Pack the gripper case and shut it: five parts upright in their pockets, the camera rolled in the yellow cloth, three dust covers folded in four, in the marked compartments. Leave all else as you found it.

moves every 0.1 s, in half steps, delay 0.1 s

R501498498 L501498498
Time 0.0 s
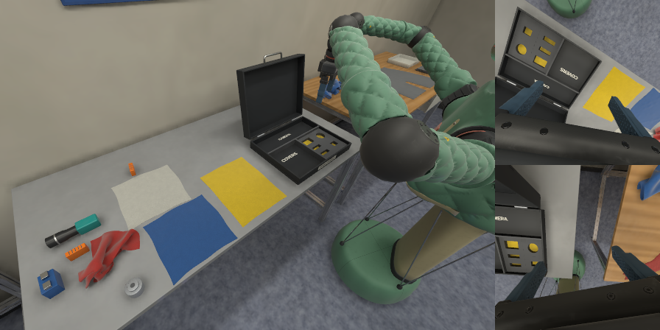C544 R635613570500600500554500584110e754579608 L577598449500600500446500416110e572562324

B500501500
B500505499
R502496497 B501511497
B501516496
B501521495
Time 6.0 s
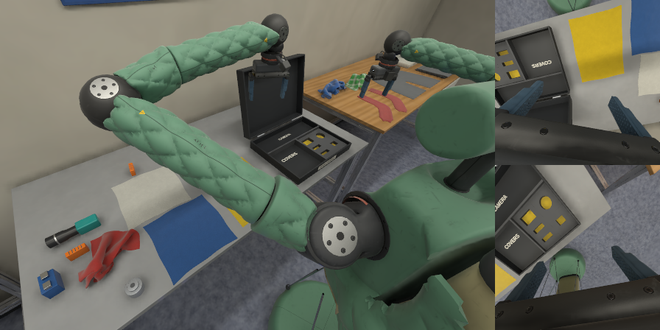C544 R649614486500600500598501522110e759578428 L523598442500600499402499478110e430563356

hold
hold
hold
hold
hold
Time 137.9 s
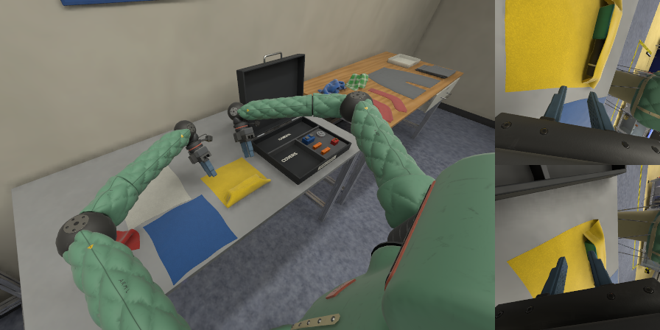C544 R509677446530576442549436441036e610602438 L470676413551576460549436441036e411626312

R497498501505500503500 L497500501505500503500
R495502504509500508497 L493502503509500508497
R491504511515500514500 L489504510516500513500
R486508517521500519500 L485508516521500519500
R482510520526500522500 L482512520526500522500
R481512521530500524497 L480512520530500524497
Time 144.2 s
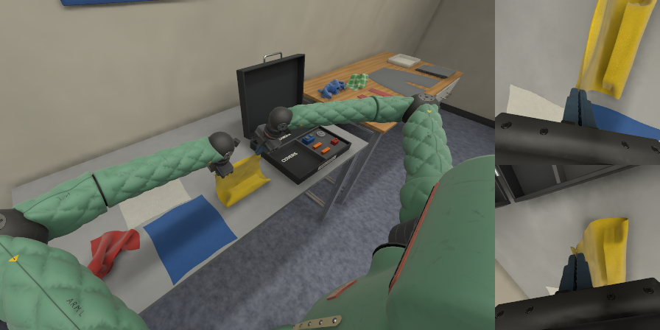C544 R519662435466592519559537428002e663598425 L479662402487592537559537429001e398595292

R520490473508500505500 L520490473507500507500
R512494482505500503500 L514494483504500505500
R504496491503500502500
hold
hold
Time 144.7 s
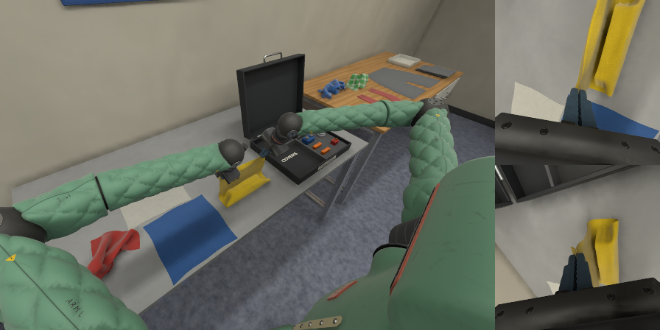C544 R522661431463590523558542430002e668599423 L482661399484590541558542430001e398594292

L501496496
hold
R503498495 L503498495502500501500
R507500490502500501500 L505500492503500502500
R511502483505500503500 L511502483505500503500
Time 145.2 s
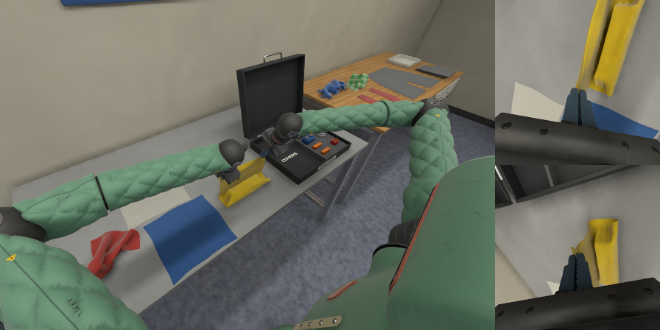C544 R522661431462590524557543430002e668600422 L482661398483589541557543430001e398594292

R518504476507500504500 L516504475507500504500e501502503
R524506468507500507500 L522508469508500505500e503502507
R527510465509500508500 L527510465509500508500
R526514467509500508500 L527514465509500508500
R524520468509500508500 L526520467509500508500
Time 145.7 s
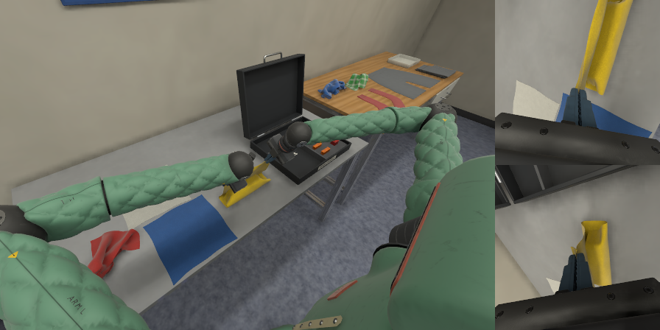C544 R528664424457585530555551433002e676604419 L488664391478585548555551434001e399594293

R522522469510500507500 L522524469510500507500
R521526471510500507500 L520528473509500508500
R519530474509500508500 L519530474509500508500
R516534475509500508500 L518532476509500508500
R513534480509498508500 L514536478510500507500e510524518
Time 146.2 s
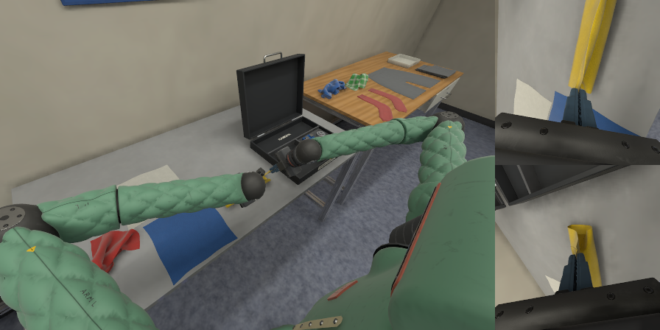C544 R533671418452580536551559437002e682608415 L493671385473580554551559438001e400597296

R511536483510500507500e507510497 L510538485508500505500
R509540487508500505500 L508540488507500507500
R504540491508500505500 L505540492509500508500
R502542497507500507500 L502542494510500507500
R498540499507500507500 L497540498508500505500
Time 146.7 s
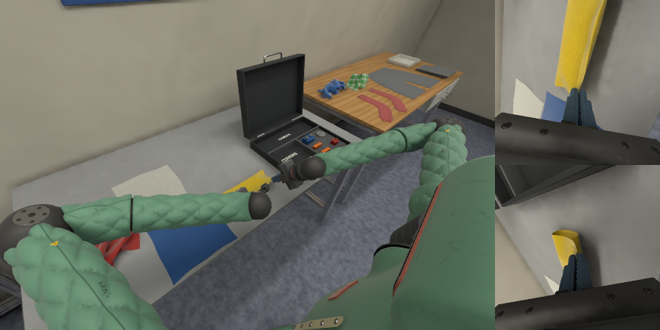C544 R535682415447574542548566443002e684612414 L496682382469574560547567443001e402604301

R497534501508500505500 L496532502506500506500
R496522502 L496524502504500505500
R497510501503500502500 L499512502503500502500
hold
hold
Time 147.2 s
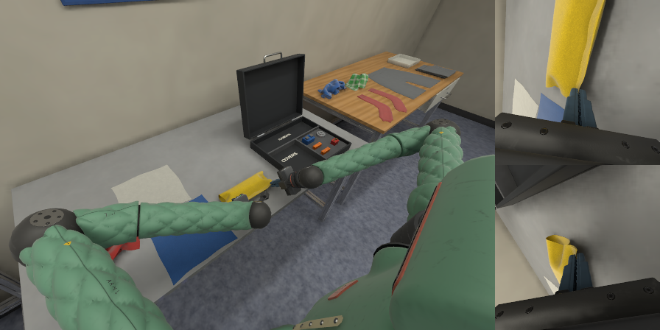C544 R535689416445570545545571446002e683615414 L495689383466570563545571445001e404610303

hold
hold
R501498498500500500522 L499498497500500500522
hold
hold
R499496497
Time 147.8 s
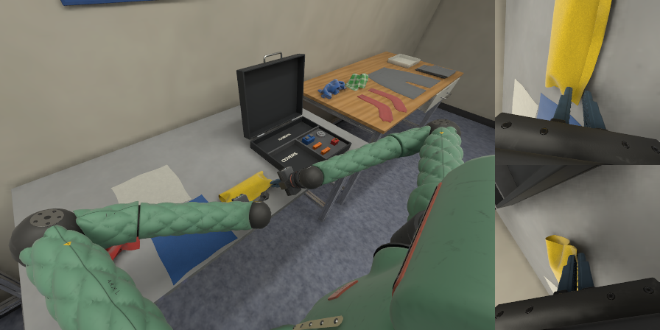C544 R535689416445570545545571446015e683615414 L495689383466570563545571445024e404610303

hold
hold
hold
hold
R501496496498500499500 L502496494498500499500
R504494491493500496500 L505494492494500494500
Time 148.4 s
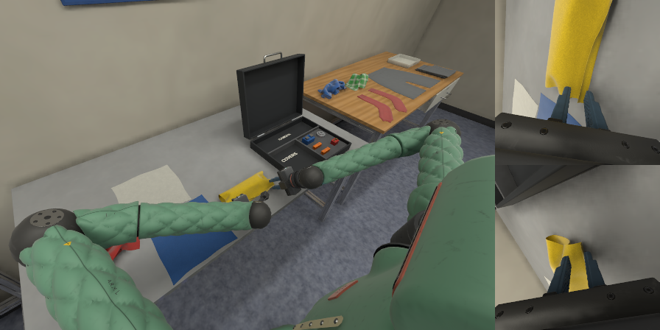C544 R535689416445570545545570445024e683615414 L495689383466570562545570445023e403610303

R509490487489500491500 L509490487489500491500
R511486483484500487500 L511486483484500487500
R511482483483500486500 L511480483483500486500e493488488
R510476485482500484500e487478508 L510476485482500484500e493486486
R507472490482500484500 L507472490482500484500e491484485
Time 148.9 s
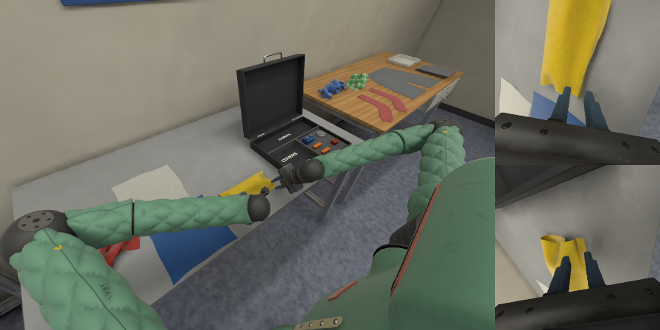C544 R538686412453581534552557437024e684613414 L498686379475581552552557436023e401607300

R502464494482500484500 L504466493482500484500
R503468495481500485500 L502468494481500485500
R502466497483500486500 L502466497483500486500
R501474496488500490500 L502474497488500490500
R501480496493500493500 L502484497493500493500
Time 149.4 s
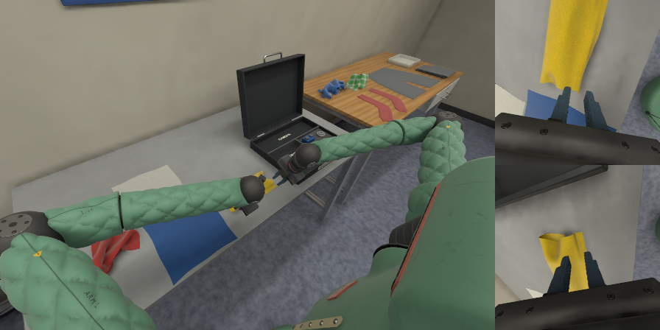C544 R538679412463590522558541429024e682608415 L498679379485591540558541429023e400603297

L499490497
hold
L499496497500500500500
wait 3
R499496497 L501500498
hold
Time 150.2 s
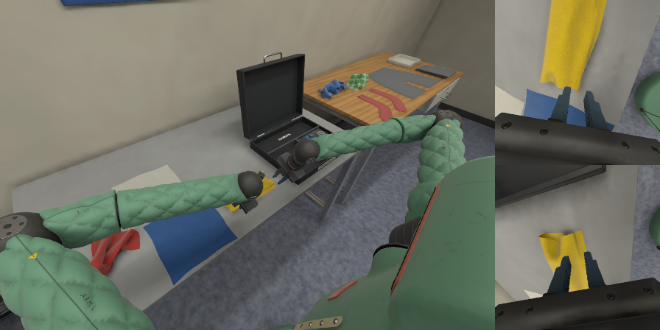C544 R538678411465592520559538429024e681607416 L498677379487592538559538429023e399602295

L498498499
hold
L499498497
hold
R498494499499500497503 L496494495498500499500
R497490498496500495500 L486486489494500494500
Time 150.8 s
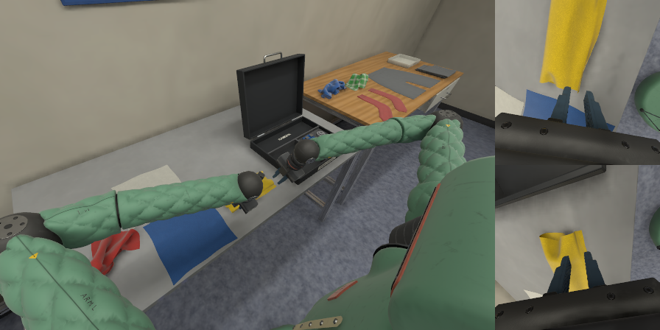C544 R538677412466592520559537428024e680607416 L498678379487592537559537428023e399603295

R491482499494500491512 L470472480488500490500
R487472498490500486500 L450458467481500485500e468486439
R479466499488502482510 L439448458477500480503e460480419
R477466499485502479500 L435448450475500476500
R472472499487502480510 L435456446474500478500
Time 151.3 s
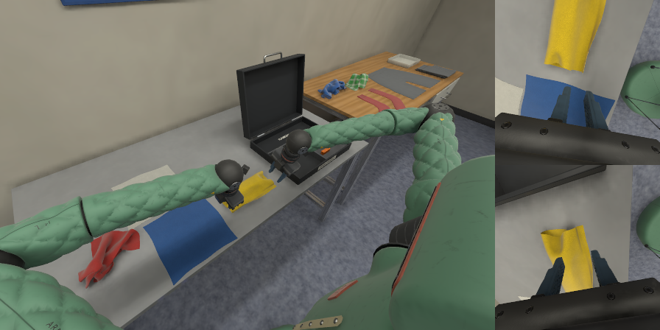C544 R535672412476596512562525425046e673603420 L487669372499597523563519424023e392599282

R467474500489502481500e423464534 L436460441476500482500
R464482500491500485507 L435468434484500487500
R461488501495500490500 L431474426492500495500
R460496500497500491507 L431484419
R458498499498500492500 L435488417e479506393
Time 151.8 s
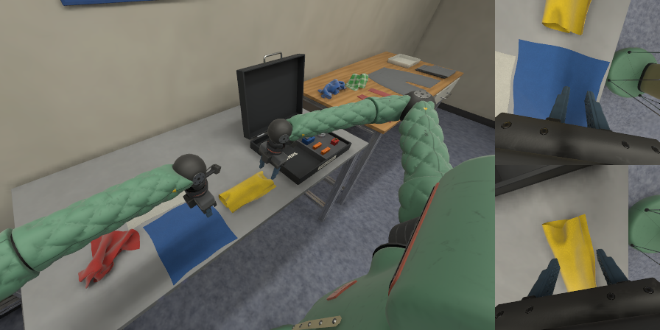C544 R525668413491600504564509423070e653594429 L468660353510599509564500423026e382599251

R458502499497500493507 L437496414e484504389
R460504500497500493500 L439498415
R461504501497500493506 L440498416
R460504500497500493500 L442498417
R467502500497500493500 L450498430
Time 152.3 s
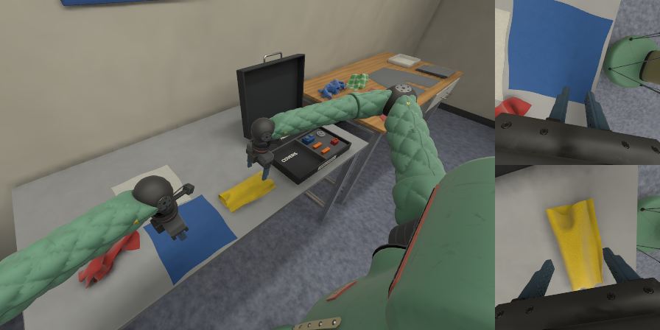C544 R514670413497600501564502423083e638592433 L451660331510599509564501423026e379602219

R477500499e454492508 L465498451e503506437
R488500500499500497500 L482498472
hold
R502498501500500500503 L501498498
hold
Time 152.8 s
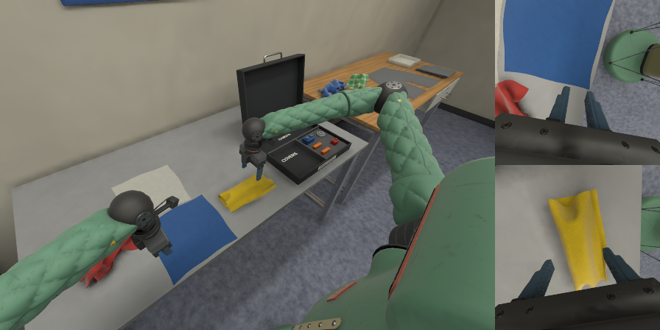C544 R510670413500600500564500423083e633590434 L446660324510599509564500423026e380602209

hold
hold
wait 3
R504498501 L504496501
hold
hold
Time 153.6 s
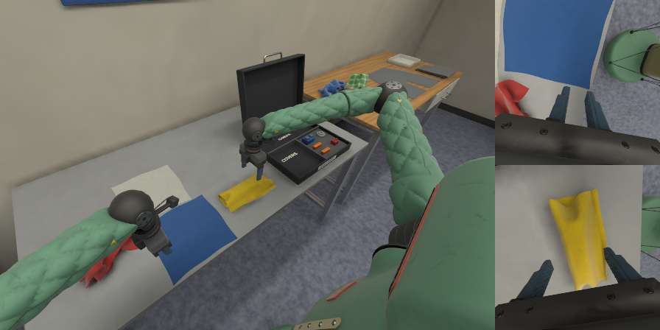C544 R510670414500600500564500423086e633591434 L446660325510599509564500423026e380602210

hold
R501504498
R501512498
R501526498
R501536498500502500503
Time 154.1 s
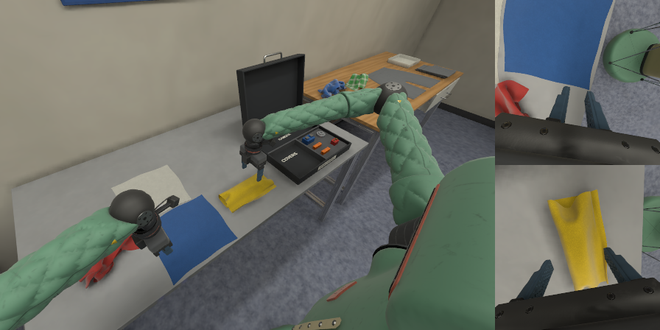C544 R510673414500600500564500423086e633592434 L446660325510599509564500423026e380602210

R501544498
R500544500
R500544500e480518506
R500544500e480518506
R500542500502500501500e482516505
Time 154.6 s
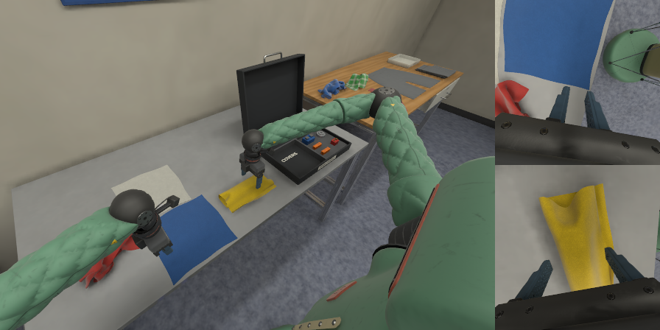C544 R510685414500600500563500423089e630597435 L447660325510599509564500423026e380602210

R500538500
R501530498
R500516500
R501506498
R501500498
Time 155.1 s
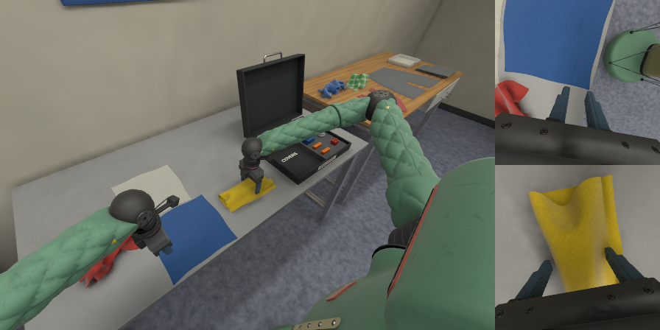C544 R510692414500600500563500423089e629599436 L446660325510599509564500423026e380602210

hold
hold
R501498498500500500492
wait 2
R503496499500500500492
R503496499500500500494
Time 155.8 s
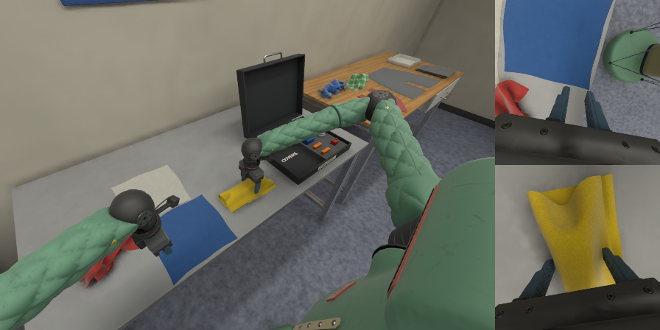C544 R510693414500600500563500423081e629600436 L446660325510599509564500423026e380602210

hold
R501498498500500500492
hold
R501498498500500500493
hold
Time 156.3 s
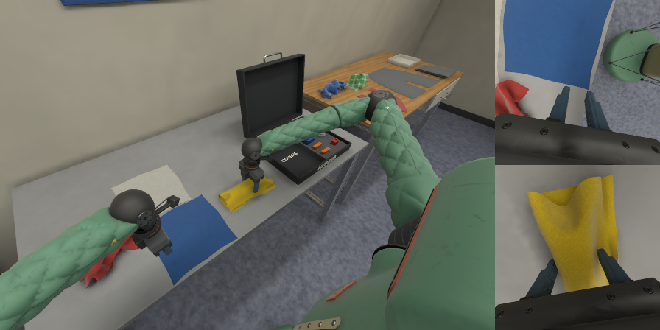C544 R510693414500600500563500423060e629600436 L446660325510599509564500423026e380602210

hold
hold
R501496498500500500492
hold
R500498500502500501493
hold
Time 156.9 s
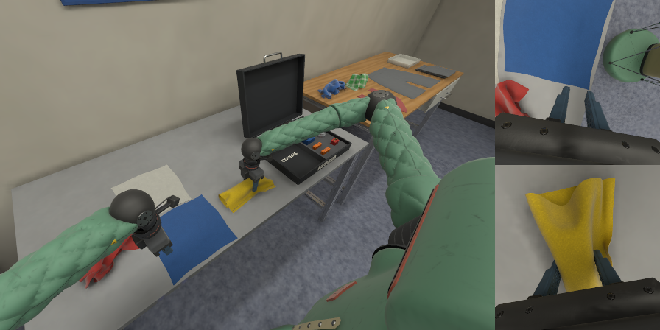C544 R510692414500600500563500423045e629600436 L446660325510599509564500423026e380602210

hold
hold
R503496499500500500492
hold
hold
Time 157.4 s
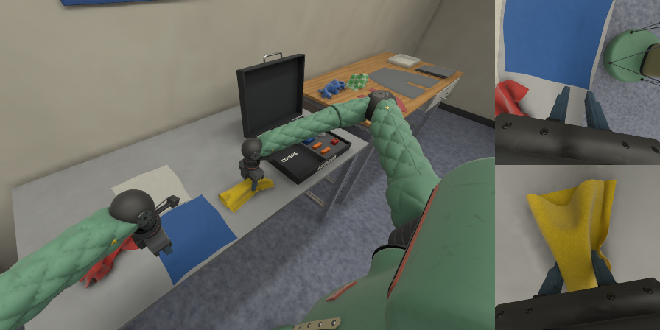C544 R510693414500600500563500423043e629600436 L446660325510599509564500423026e380602210

hold
R501496498500500500492
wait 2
R501488498
R501476498
R501458498
R501442498
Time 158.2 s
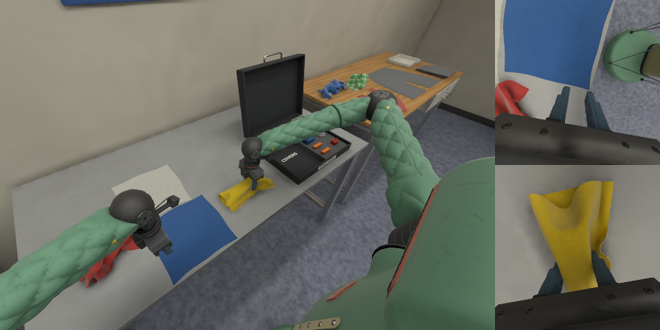C544 R510690414500600500563500423042e629598435 L446660325510599509564500423026e380602210

R503432499
R504432501e505472496
R507432507
R513436516
R524444532
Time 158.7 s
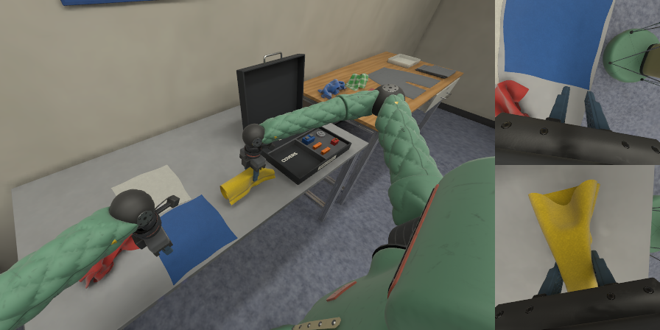C544 R511674415500600501563500423042e634592434 L446660325510599509564500423026e380602210

R534456546
R541470555
R543484559e542506491
R544494560e537506491
R544496560500500500500e534510491
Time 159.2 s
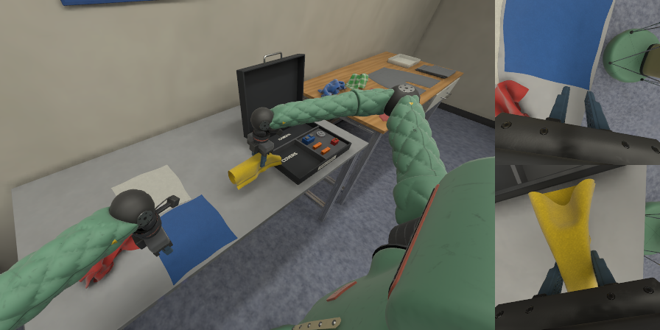C544 R519666427500600500563500423042e644592431 L447660325510599509564500423026e380602210

R544496560e534512491
R543494559e529512492
R544494560e527510491
R544496560e522510493
R546496561e522510493
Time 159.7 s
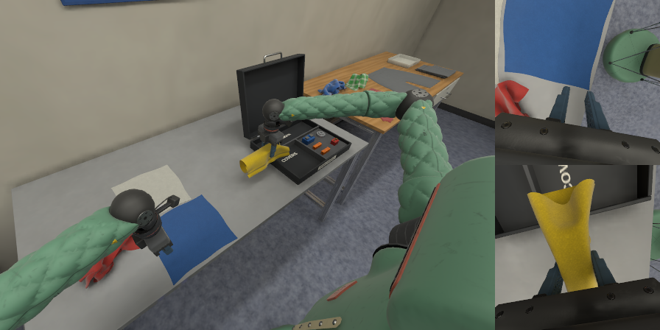C544 R532666445500600500564500423042e657595427 L447660325510599509564500423026e380602210

R544494560e519506493
R543494559
R542494561
R541496562
R539496561
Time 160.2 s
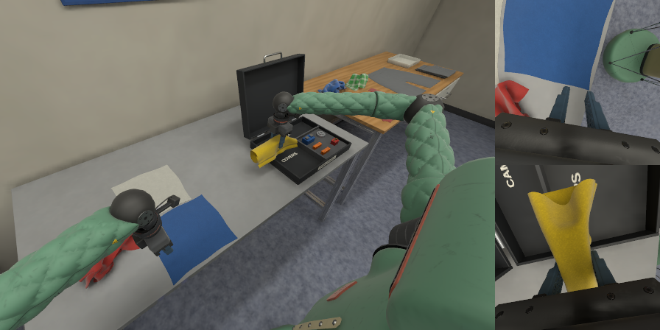C544 R542666460500600500563500423042e664597425 L447660325510599509564500423026e380602210

R536496559
R536494562500500500500e496500502
R533494560e490498505
R529494557e490500505
R528496556e486504507
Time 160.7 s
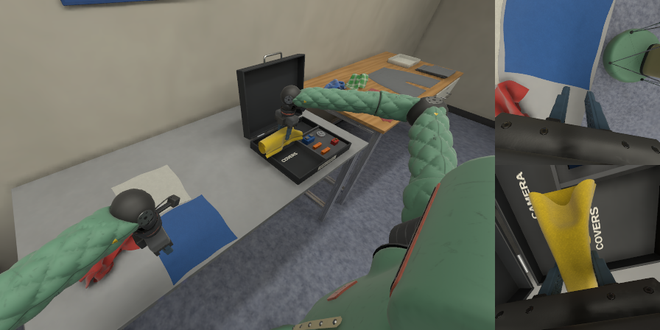C544 R553667479500600499564500423042e667599423 L447660325510599509564500423026e380602210

R524496554e483500508
R523496556e479500510
R524496559e476498511
R524494559
R524496559
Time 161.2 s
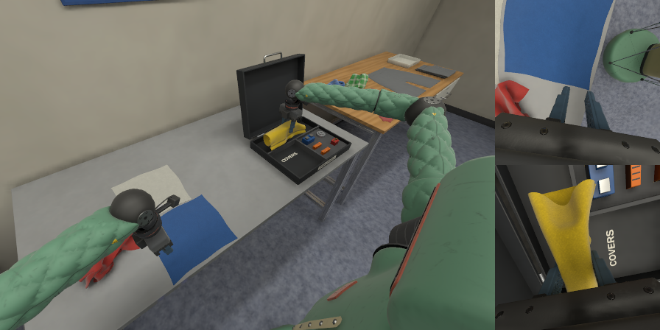C544 R560667494500600499563500423042e665599424 L447660325510599509564500423026e380602210

R522496557
R522498555
R522502555
R519510551
R515524536
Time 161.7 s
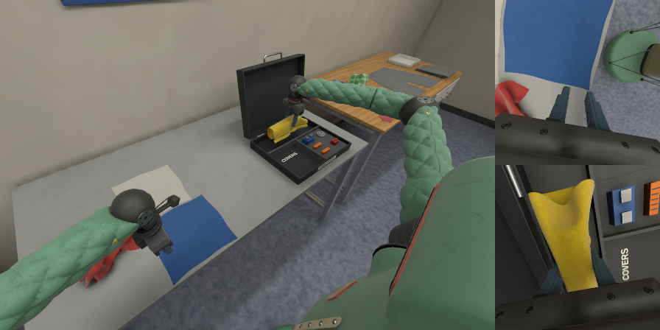C544 R566669510500600499564500423042e660600427 L447660325510599509564500423026e380602209

R508534517
R504530505
R501518498
R499504497e481496507
Re481496507
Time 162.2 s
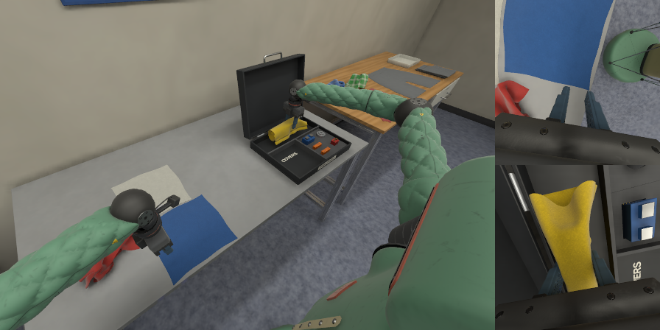C544 R567676514500600500564500423042e659602427 L447660325510599509564500423026e380602209

hold
hold
hold
hold
hold
R498492496
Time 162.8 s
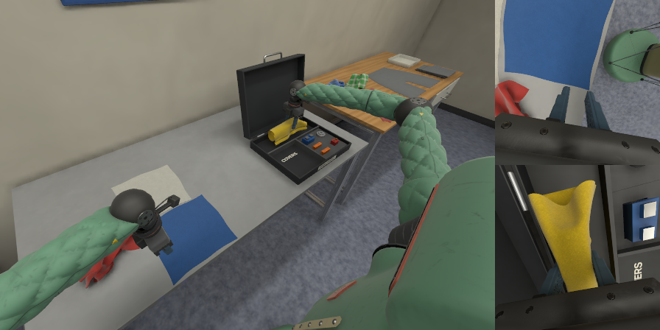C544 R567677514500600500564500423042e658601427 L447660325510599509564500423026e380602209

hold
hold
hold
hold
R499498497
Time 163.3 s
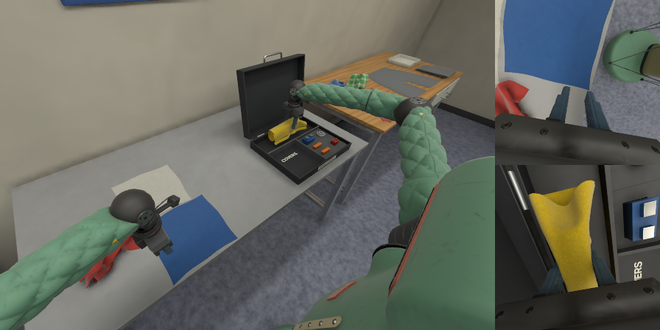C544 R567676514500600500564500423042e658601427 L447660325510599509564500423026e380602209

R499504497
R498512499
R497518501
R496522502
R497524501
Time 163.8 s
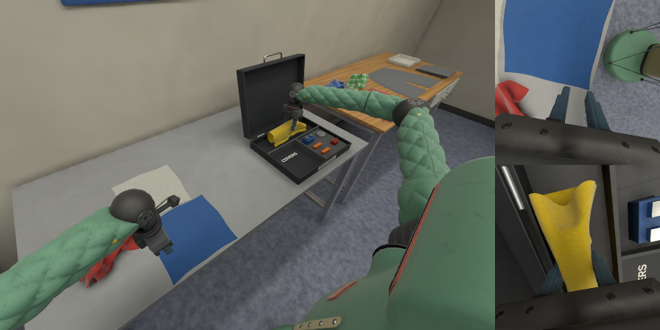C544 R566680515500600500563500423042e657602428 L447660325510599509564500423026e380602209

R503520495
R508512488
R510508485
R510508485
R509510487
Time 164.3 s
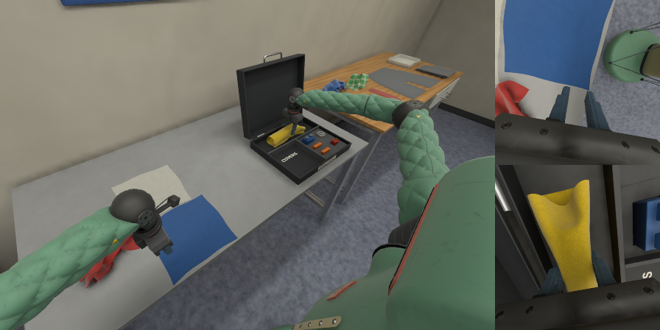C544 R568686513500600500564500423042e658604428 L447660325510599509564500423026e380602209

R506510487
R505508489
R504506493
R503504495
hold
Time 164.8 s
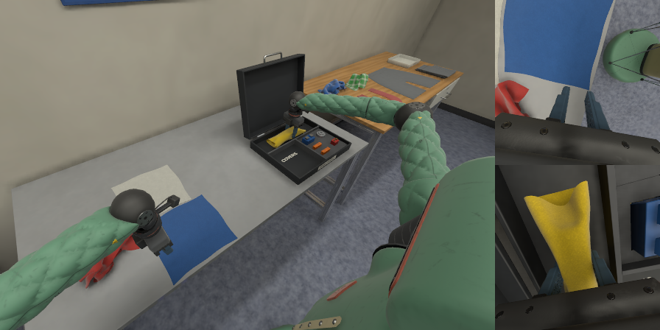C544 R569690511500600500564500423042e660606427 L447660325510599509564500423026e380602209

hold
hold
R499500497500500500518
hold
hold
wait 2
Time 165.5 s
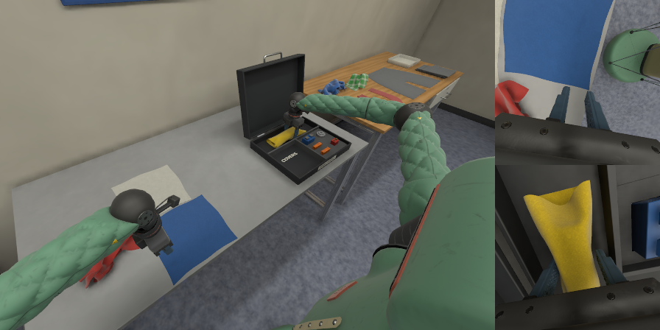C544 R569691511500600500564500423060e660606427 L447660325510599509564500423026e380602210

hold
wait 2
R501488498
R501480498
R499470497
R499460497e488488504
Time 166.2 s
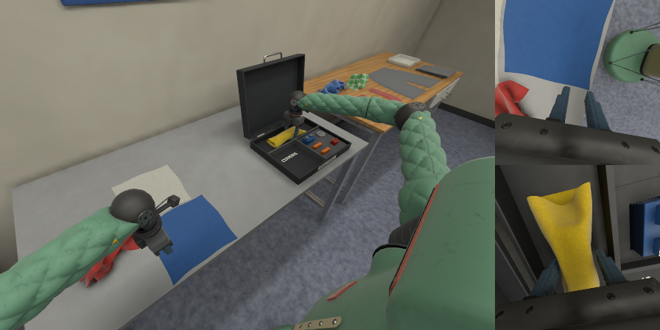C544 R569688511500600500564500423060e660606427 L447660325510599509564500423026e380602210

R499452497e488486504
R499450497e488486504
R499452497e484488506
R498450499
R498454499
